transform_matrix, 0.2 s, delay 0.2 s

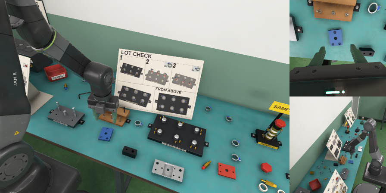R 382 -112 116, -1 0 -100, 20 -98 0, 66. Base. Camera -40 -415 716, 70 23 -68, 36 -93 5
matrix: 0.980 0.199 -0.005 0.382 0.199 -0.980 -0.003 -0.112 -0.006 0.002 -1.000 0.116; gripper: 0.066
base: 0.000 0.000 0.000

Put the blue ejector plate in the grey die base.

matrix: 0.979 0.205 0.003 0.379 0.205 -0.979 -0.003 -0.108 0.003 0.004 -1.000 0.062
